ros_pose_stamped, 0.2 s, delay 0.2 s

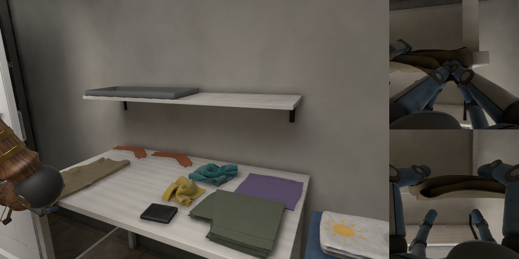R 499 23 9, 87 0 -50, 35 70 62, 116, tips 0 -68 179, 68 0 179, 0 68 179, -68 0 178. L 473 178 8, 79 -11 -61, -32 76 -56, 9, tips 0 0 179, 6 -10 182, -1 -28 169, -16 -10 180. Base. Camera -103 -1020 545, 85 46 -25, 47 -88 -3
right_pose: {position: {x: 0.4995, y: 0.0230, z: 0.0090}, orientation: {x: 0.333, y: 0.799, z: 0.194, w: 0.462}}
right_gripper: {position: 0.1160}
right_thumb: {thumb_x: 0.0000, thumb_y: -0.0678, thumb_z: 0.1786}
right_index: {index_x: 0.0678, index_y: 0.0001, index_z: 0.1788}
right_middle: {middle_x: 0.0000, middle_y: 0.0677, middle_z: 0.1793}
right_ring: {ring_x: -0.0679, ring_y: -0.0003, ring_z: 0.1784}
left_pose: {position: {x: 0.4728, y: 0.1779, z: 0.0084}, orientation: {x: -0.283, y: 0.850, z: -0.196, w: 0.398}}
left_gripper: {position: 0.0090}
left_thumb: {thumb_x: 0.0000, thumb_y: 0.0004, thumb_z: 0.1793}
left_index: {index_x: 0.0058, index_y: -0.0105, index_z: 0.1815}
left_middle: {middle_x: -0.0009, middle_y: -0.0282, middle_z: 0.1692}
left_ring: {ring_x: -0.0161, ring_y: -0.0102, ring_z: 0.1804}
base: {forward: 0.0000, left: 0.0000, turn_left: 0.000}

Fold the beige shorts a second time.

right_pose: {position: {x: 0.4976, y: 0.0215, z: 0.0099}, orientation: {x: 0.333, y: 0.799, z: 0.193, w: 0.462}}
right_gripper: {position: 0.1061}
right_thumb: {thumb_x: 0.0000, thumb_y: -0.0628, thumb_z: 0.1786}
right_index: {index_x: 0.0628, index_y: 0.0001, index_z: 0.1788}
right_middle: {middle_x: 0.0000, middle_y: 0.0632, middle_z: 0.1783}
right_ring: {ring_x: -0.0629, ring_y: -0.0003, ring_z: 0.1784}
left_pose: {position: {x: 0.4736, y: 0.1778, z: 0.0076}, orientation: {x: -0.283, y: 0.851, z: -0.196, w: 0.397}}
left_gripper: {position: 0.0000}
left_thumb: {thumb_x: 0.0000, thumb_y: -0.0336, thumb_z: 0.1543}
left_index: {index_x: -0.0483, index_y: -0.0004, index_z: 0.1365}
left_middle: {middle_x: -0.0001, middle_y: -0.0140, middle_z: 0.1631}
left_ring: {ring_x: 0.0348, ring_y: -0.0002, ring_z: 0.1393}
base: {forward: -0.0001, left: 0.0001, turn_left: 0.000}
